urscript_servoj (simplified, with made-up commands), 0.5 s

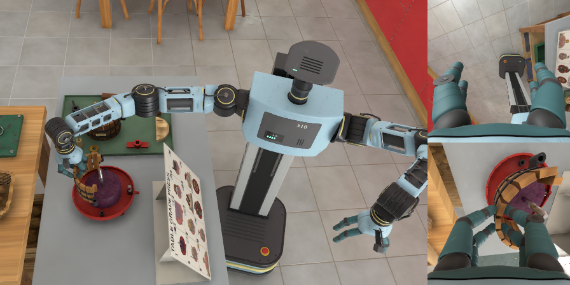R joints 67 80 -54 45 -100 100 38, 363 -692 201, -2 7 -100, -27 96 7, 5, tips 19 -9 130, 19 11 131, -19 10 131, -19 -11 130. L joints 141 37 -123 81 127 -98 125, 489 227 413, 0 0 -100, 0 -100 0, 112, tips 19 66 131, 19 -66 131, -19 -66 131, -19 66 131. Torso joints 735. Base. Camera 1073 -200 1453, -61 -3 -79, -19 97 11
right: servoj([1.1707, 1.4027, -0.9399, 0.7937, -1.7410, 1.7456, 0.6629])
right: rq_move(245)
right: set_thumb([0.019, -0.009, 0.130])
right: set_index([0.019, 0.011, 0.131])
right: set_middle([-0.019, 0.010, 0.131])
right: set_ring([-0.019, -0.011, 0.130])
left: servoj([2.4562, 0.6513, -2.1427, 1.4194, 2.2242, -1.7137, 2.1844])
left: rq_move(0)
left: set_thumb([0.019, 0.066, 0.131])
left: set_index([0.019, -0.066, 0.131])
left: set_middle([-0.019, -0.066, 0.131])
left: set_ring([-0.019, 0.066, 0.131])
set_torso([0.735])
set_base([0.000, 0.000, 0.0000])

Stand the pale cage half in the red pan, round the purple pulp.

right: servoj([1.0126, 1.4561, -0.9875, 0.8701, -1.5852, 1.6129, 0.6621])
right: rq_move(255)
right: set_thumb([0.018, 0.002, 0.125])
right: set_index([0.019, -0.009, 0.121])
right: set_middle([-0.019, -0.010, 0.120])
right: set_ring([-0.019, 0.006, 0.123])
left: servoj([2.4553, 0.6509, -2.1429, 1.4184, 2.2241, -1.7135, 2.1837])
set_base([0.000, 0.000, -0.0001])
